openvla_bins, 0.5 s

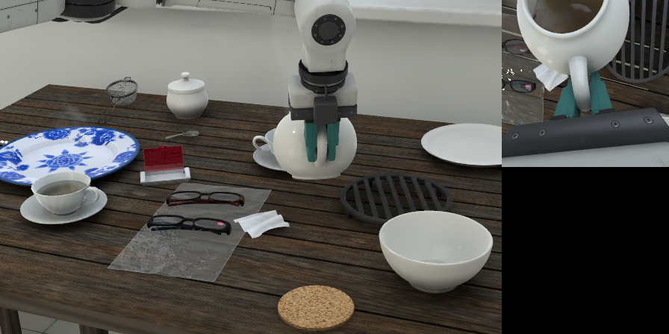R 106 -26 1264, 3 79 61, 100 -5 2, 19. Camera 618, -4 -91 -41

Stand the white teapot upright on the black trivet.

170 146 120 175 163 141 0
